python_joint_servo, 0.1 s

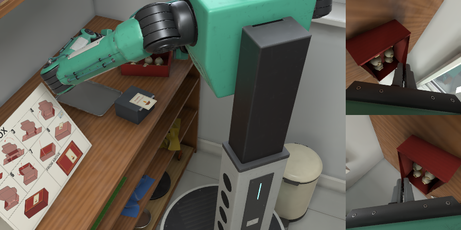R joints 74 14 -126 102 -11 -63 55, 568 56 937, 79 40 -47, -59 26 -77, 4. L joints 38 46 -57 78 121 -47 -143, 640 213 937, 24 -84 -49, 59 -27 76, 5. Torso joints 805. Base. Camera -883 567 1999, 68 -25 -69, -35 -94 -1
right.servo_j([1.296, 0.241, -2.201, 1.780, -0.186, -1.103, 0.967])
right.gripper.move(0.004)
left.servo_j([0.662, 0.799, -0.990, 1.360, 2.120, -0.814, -2.493])
left.gripper.move(0.005)
torso.move(0.805)
base.move(0.000, 0.000, 0.000)

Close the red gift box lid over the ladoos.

right.servo_j([1.205, 0.220, -2.185, 1.737, -0.308, -1.215, 0.893])
left.servo_j([0.553, 0.777, -0.889, 1.348, 2.206, -0.791, -2.716])
